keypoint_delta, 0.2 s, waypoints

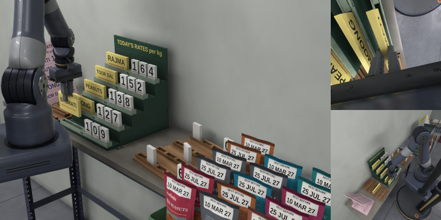R -374 632 1745, -1 100 1, -74 0 -67, 11. Base. Camera 762, -1 37 93, 100 2 0

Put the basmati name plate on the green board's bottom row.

R505527491492500492508500507 B500500500
